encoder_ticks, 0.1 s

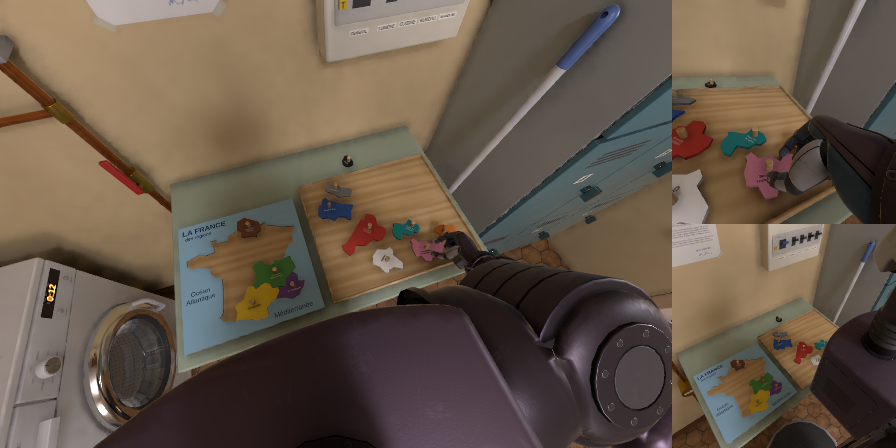R joints -62 42 17 120 -1 -21 98, 246 -354 937, 37 38 -85, 71 -70 0, 13, tips 13 21 104, 13 57 106, 5 37 62, -8 34 56, -18 33 50. Torso joints 844. Camera 108 -25 1545, 43 -15 -89, -34 -94 0
1347,2523,2245,3410,2033,1811,3160,13,13,21,104,13,57,106,5,37,62,-8,34,56,-18,33,50,844

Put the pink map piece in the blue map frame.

1350,2523,2242,3406,2033,1812,3158,13,13,21,104,13,57,105,5,36,62,-8,34,56,-18,33,50,844
